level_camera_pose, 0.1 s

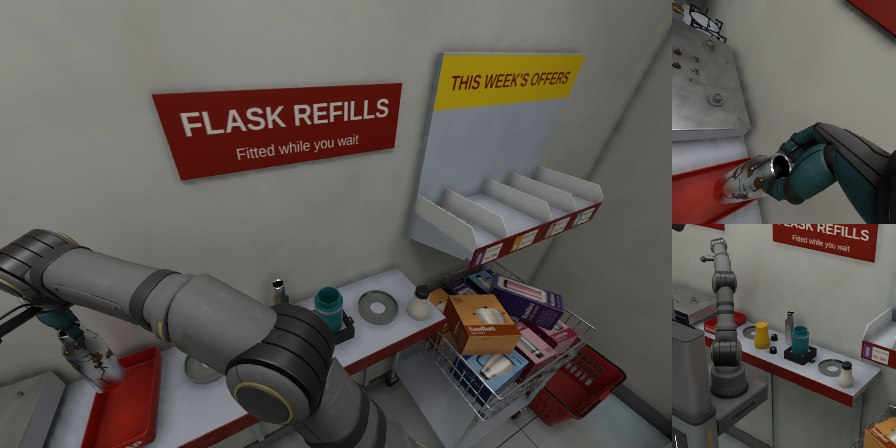R -445 393 274, 1 100 0, -87 1 50, 23, tips 13 19 104, 19 57 105, 4 54 106. Base. Camera 653, 0 54 84, 100 0 0
R389598318501600500413501550023t500500500i500500500m500500500 B500500500

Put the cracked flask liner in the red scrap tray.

R386609317500600500410500543009t503525492i498483494m500491497
